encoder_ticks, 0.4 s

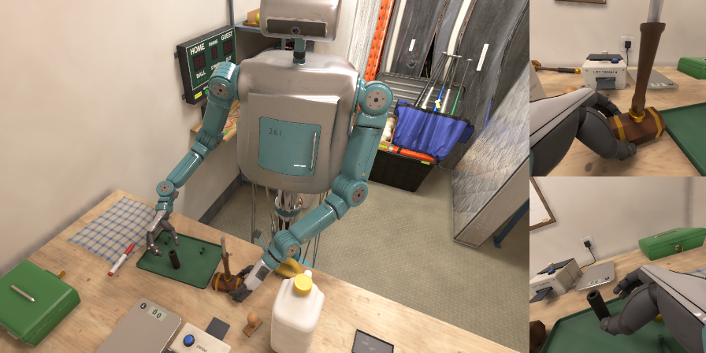R joints -16 21 14 80 100 -31 -18, 391 -357 969, 46 72 -53, 84 -54 0, 49, tips 15 15 125, 21 79 125, 4 79 125. L joints 18 1 -48 62 9 -20 63, 441 -83 933, 2 -67 -74, -100 -3 0, 51, tips 15 -13 125, 21 -78 125, 5 -78 126. Torso joints 551. Base. Camera 910 142 1829, -74 -20 -64, -27 96 1
1868,2292,2211,2961,3188,1691,1846,49,15,15,125,21,79,125,4,79,125,2258,2060,1505,2756,2151,1816,2761,51,15,-13,125,21,-78,125,5,-78,126,551,0,0,2048

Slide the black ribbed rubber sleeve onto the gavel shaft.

1875,2286,2207,2953,3184,1695,1840,49,15,15,125,21,79,125,4,79,125,2258,2060,1505,2751,2151,1818,2760,36,13,-28,123,21,-69,124,4,-73,125,551,0,0,2048
